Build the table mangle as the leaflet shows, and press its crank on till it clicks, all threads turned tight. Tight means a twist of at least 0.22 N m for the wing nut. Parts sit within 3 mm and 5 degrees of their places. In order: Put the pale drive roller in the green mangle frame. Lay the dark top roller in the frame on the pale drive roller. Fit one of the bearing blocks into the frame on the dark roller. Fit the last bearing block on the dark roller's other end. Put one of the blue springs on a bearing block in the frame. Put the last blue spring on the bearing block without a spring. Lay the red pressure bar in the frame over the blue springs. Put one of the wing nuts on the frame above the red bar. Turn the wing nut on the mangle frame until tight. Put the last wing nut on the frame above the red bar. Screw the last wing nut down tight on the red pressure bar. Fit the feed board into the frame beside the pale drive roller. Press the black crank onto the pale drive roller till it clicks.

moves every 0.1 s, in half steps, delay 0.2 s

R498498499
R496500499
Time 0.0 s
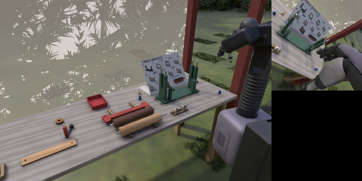C528 R615586490500600500478500598081t513490603i518589604m503590605r489590602e678581438

R492500502504500499500
R486502508508500498500
R478504517513498494500
R468506524519498492500
R455508530524496491500
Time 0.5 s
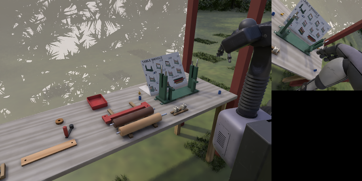C528 R614586491501600503478498598081t513490603i518589604m503590605r489590602e678580439

R443510534531492491500
R432512537536488489500
R419514537542482487500
R403516533545474484500
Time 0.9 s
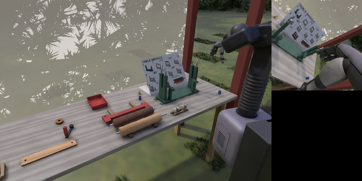C528 R606587497506598518475484595081t513490603i518589604m503590605r489590602e674579440

R386520524549466483500
R369528510551456483500
R354536494550446487500
R344546474544438495500e447492526
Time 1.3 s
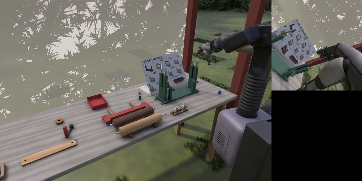C528 R589590504510588546458462582081t513490603i518589604m503590605r489590602e667576444

R338558455533432511500e451496525
R339572429516426525500e454504526
R346590398497418530500e459512529
R362600368477412528500e459516531
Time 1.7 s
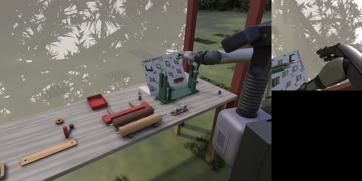C528 R561598500489574567433445550081t513490603i518589604m503590605r489590602e658574449

R389594352463414524500e462514528
R416574354453426518500e467512522
R440552363447438512500e470510517
R459544370443446505500e473510514
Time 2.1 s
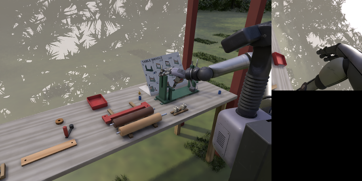C528 R537614477448575541425437520081t513490603i518589604m503590605r489590602e650576454

R475546376441450493500e472508512
R493556381442454480500e472508512
R508564389444460467500
R522574399447468455500e471510513
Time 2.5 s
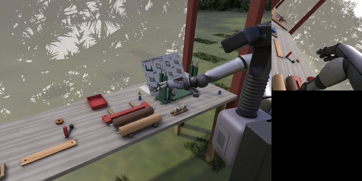C528 R530623453442581495419443515081t513490603i518589604m503590605r489590602e645578456

R534578412452478445500e470510511
R543584429460486437500e470510511
R551586447471496431500e470510511
R554586465481506429500e469510509
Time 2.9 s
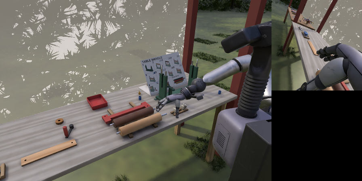C528 R535637434469586460405471512081t513490603i518589604m503590605r489590602e639579458

R556582483489516428500e471510509
R554578500498526432500e471510507
R550572514508534435500e471510507
R544566527516540443500e470510505
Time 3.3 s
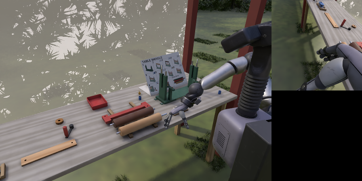C528 R546652428504586449403515517081t513490603i518589604m503590605r489590602e634581460

R536558537525544451500e472510504
R528550546530548460500e472510504
R522540552534548469500e474510504
R514532554537550478500e474510504
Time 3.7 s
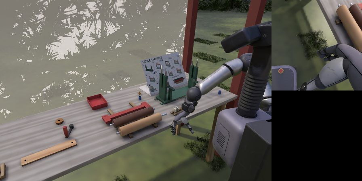C528 R554664433522586454420543542081t513490603i518589604m503590605r489590602e629583461

R507524557540548486500e476510503
R500516556538548495500e478510503
R496508556538544501500e480508502
R494502550535542506500e481506499
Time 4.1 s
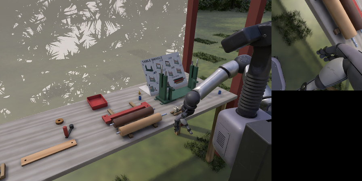C528 R557670444523592467443540572081t513490603i518589604m503590605r489590602e625585462

R490498545534536509500e484506501
R489494541531532512500e484508501
R488492535527528513500e486506502
R488490531523524514500e490504501
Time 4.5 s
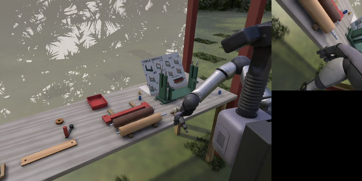C528 R555670453513598483462521590081t513490603i518589604m503590605r489590602e622586462

R490490524521520513500e492504500
R491490519516516512500e494504500
R493492512511510509500e493502498
R496496507508506506500e496502499
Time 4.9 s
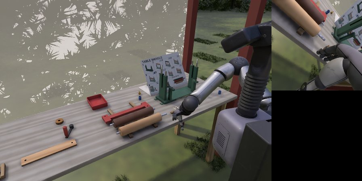C528 R553669459504600496475505597081t513490603i518589604m503590605r489590602e620587462

hold
hold
hold
hold
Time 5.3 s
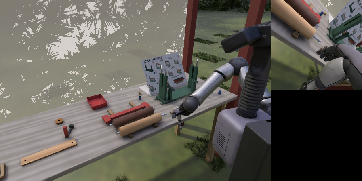C528 R552668461500600500478500598081t513490603i518589604m503590605r489590602e619587462

B506502508
B517506524
B530510541
B540514554
R493502506 B546516562
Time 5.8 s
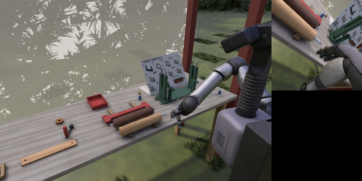C528 R549668461499600501475499597081t513490603i518589604m503590605r489590602e615588466

B547517565
B543516561
B536513550
B526509535
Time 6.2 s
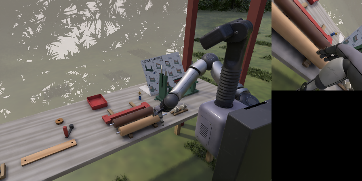C528 R523668469500600500459500591081t513490603i518589604m503590605r489590602e588588484

B513504518
hold
hold
hold
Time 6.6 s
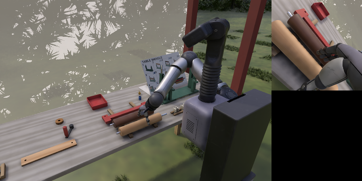C528 R505668470500600500449500586081t513490603i518589604m503590605r489590602e569587492

hold
hold
hold
hold
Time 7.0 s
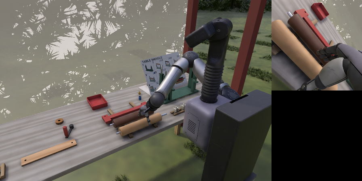C528 R507668469500600500449500586081t513490603i518589604m503590605r489590602e570587492

R491510517t500501501i500499501m500498500r500498500
R477524536t500505501i500497501r500496500
R471540550t500520504i500489503m500494501
R471550550t500502501i500499500m500497500
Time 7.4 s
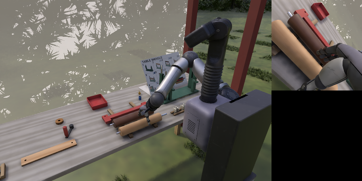C528 R506669471500600500449500586081t513491604i518588605m503589605r490589602e569589493

R480562537
R487570521t500492498e478548509
R494574508
R499572502
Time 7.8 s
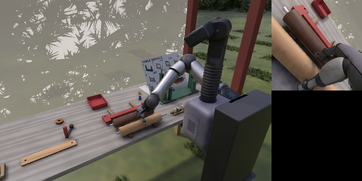C528 R501677479500600500449500586073t513497605i518581607m503585605r490586602e567593494

R500558500
R501544498
R501524498
R501512496
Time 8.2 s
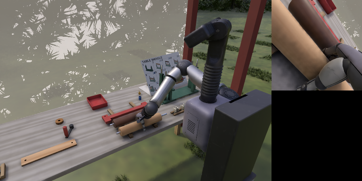C528 R501690480500600500449500586078t513493604i518582606m503585605r490586602e563602495

Ri500504499
Ri500504498
Ri500504498
hold
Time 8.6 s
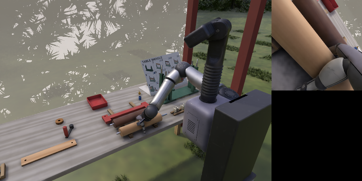C528 R501693480500600500449500586079t513493604i517584606m503585605r490586602e562603495

Ri500503498
Ri501503498
R501498498i501503498
Ri501504497
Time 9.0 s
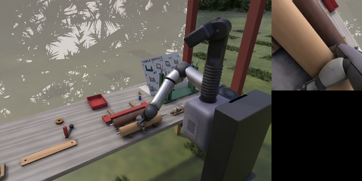C528 R501693480500600500449500586079t513493604i517585606m503585605r490586602e562603495

Ri500505497
Ri500502498
Ri500499501
Ri500497502
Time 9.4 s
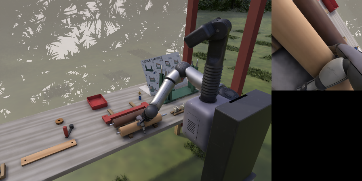C528 R501693479500600500449500586081t513493604i518588604m503585605r490586602e562603495

hold
hold
Rt500506500i500493500m500495500r500495500
hold
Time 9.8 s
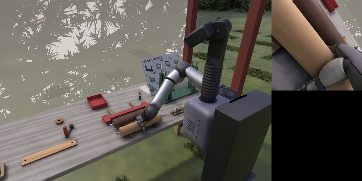C528 R501693480500600500449500586080t513493604i518586605m503585605r490586602e562603495

Rt500505500i500495500m500495500r500495500
Rt500505500i500494500m500495500r500495500
Rt500506500i500494500m500495500r500495500
Rt500506500i500495500m500495500r500495500
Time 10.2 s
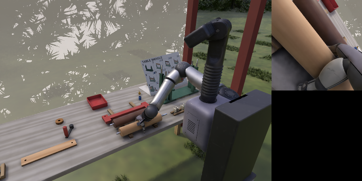C528 R501693480500600500449500586068t513499604i518579605m503580605r490580602e562603495

Rt500506500i500494500m500495500r500495500
Rt500505500i500494500m500495500r500495500
Rt500505500i500494500m500495500r500495500
Rt500505500i500495500m500495500r500495500
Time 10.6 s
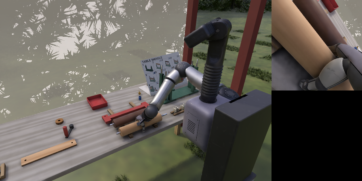C528 R501693480500600500449500586052t513507604i518570605m504573605r490573602e562603495

Rt500505500i500495500m500495500r500495500
Rt500504500i500498500m500495500r500495500
Rt500504500i500501500m500495500r500495500
Rt500499500m500495500r500495500
